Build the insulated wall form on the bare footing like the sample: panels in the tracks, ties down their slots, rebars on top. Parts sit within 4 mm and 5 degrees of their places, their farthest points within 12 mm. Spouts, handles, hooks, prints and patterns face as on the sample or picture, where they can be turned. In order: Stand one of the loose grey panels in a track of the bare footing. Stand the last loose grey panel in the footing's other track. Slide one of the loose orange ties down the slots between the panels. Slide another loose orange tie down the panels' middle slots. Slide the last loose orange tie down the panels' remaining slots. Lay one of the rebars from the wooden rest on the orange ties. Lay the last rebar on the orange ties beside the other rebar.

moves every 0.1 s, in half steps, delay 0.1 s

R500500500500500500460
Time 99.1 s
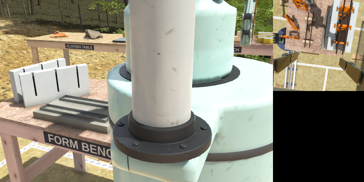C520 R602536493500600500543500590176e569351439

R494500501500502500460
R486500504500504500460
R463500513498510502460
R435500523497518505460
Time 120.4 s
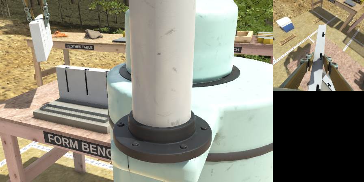C520 R386515559491588547597498523040e445367448

R560494421501466494500
R565500416503464494500
R567500414503464494500
R557502428501472496500
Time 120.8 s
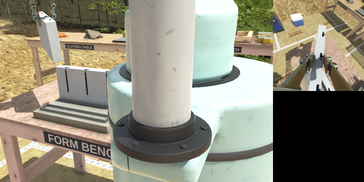C520 R398514542480586547588494548040e457354439

R540506450497482496500
R525512464497488496500
R520512469498490498500
R522508467500490500500
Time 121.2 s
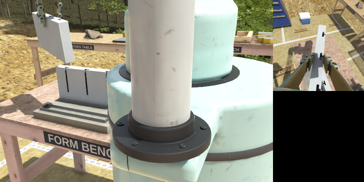C520 R405513534475586545581493559040e465347434

R522506467500490500500
R523508463498488498500
R528508454496484501500
R535512447494480501500
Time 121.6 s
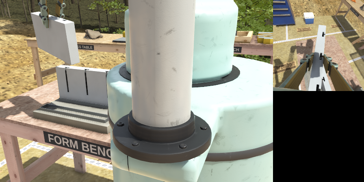C520 R411514526471586543575492566040e469345432

R540516442492478501500
R547528431492474497500
R556542420489472495500
R559560417489472495500
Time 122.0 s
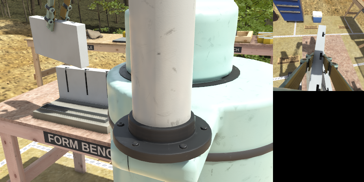C520 R419517514465587534563495578040e475342431

R558572419489472495500
R549582429491476495500
R538590440491482495500
R525594460492488497500
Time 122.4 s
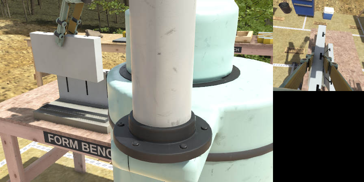C520 R430531499461589523547498588040e479345438

R513594480492492497500
R507590491
R501582496
R502564498
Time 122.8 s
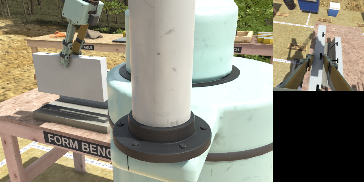C520 R432550495461590517543501590040e476357454

R502546500
R502526500
R502512500
R500506500
